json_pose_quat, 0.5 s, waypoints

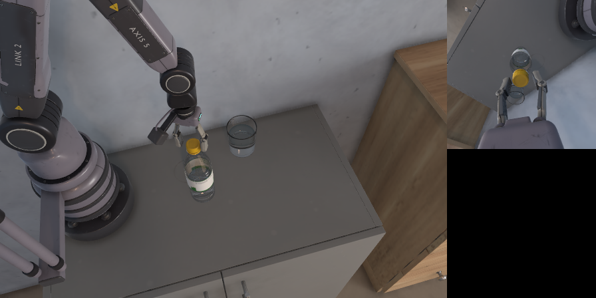R 274 -47 223, -1 -1 -100, -88 48 1, 41. Camera 261 -516 853, 10 56 -82, 97 -25 -6
{"arm": {"position": [0.274, -0.047, 0.223], "rotation": [0.007, 0.509, -0.861, -0.001], "gripper": 0.041}}

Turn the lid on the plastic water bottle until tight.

{"arm": {"position": [0.274, -0.047, 0.240], "rotation": [0.007, 0.508, -0.861, -0.007]}}
